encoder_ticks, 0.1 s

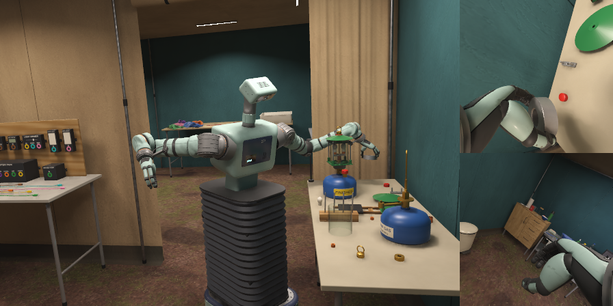R joints -67 39 84 129 111 -58 34, 188 -577 303, 35 5 -93, 75 -61 25, 29, tips 12 18 104, 17 60 105, 4 60 105. L joints -17 57 60 89 76 -92 8, 245 767 178, -19 30 -93, -90 -43 5, 61, tips 13 -4 104, 18 -78 105, 3 -77 105. Torso joints 183. Base. Camera 1362 -1121 638, -78 60 -18, 62 78 -7
1291,2494,3002,3511,3307,1390,2439,29,12,18,104,17,60,105,4,60,105,1858,2692,2735,3062,2912,1004,2134,61,13,-4,104,18,-78,105,3,-77,105,183,0,0,2048

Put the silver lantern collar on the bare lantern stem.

1291,2494,3002,3511,3307,1390,2439,30,12,18,104,17,61,105,4,60,105,1891,2785,2755,2990,3054,934,2094,46,13,-24,102,17,-65,106,3,-69,104,183,0,0,2048
